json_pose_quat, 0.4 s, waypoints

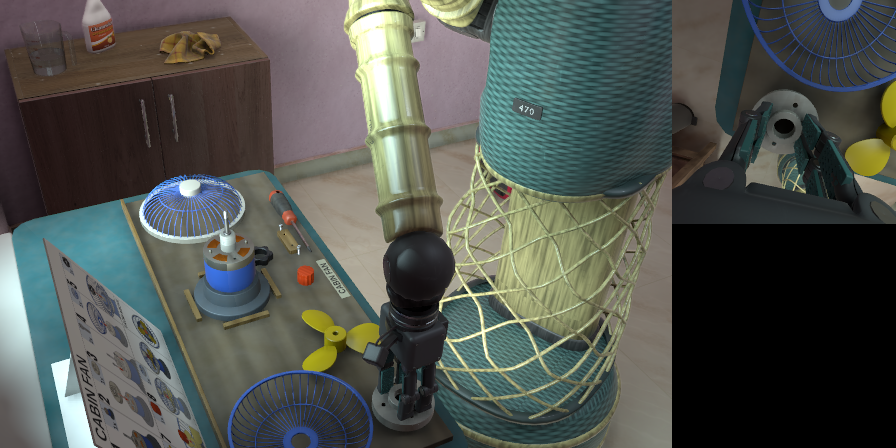R 780 167 52, 0 0 -100, -35 -94 0, 41. Camera 1384 551 864, -61 -53 -59, -66 75 2
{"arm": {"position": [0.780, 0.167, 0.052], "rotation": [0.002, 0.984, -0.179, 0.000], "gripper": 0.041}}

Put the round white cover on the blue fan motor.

{"arm": {"position": [0.781, 0.119, 0.151], "rotation": [0.002, 0.989, -0.149, -0.003], "gripper": 0.031}}
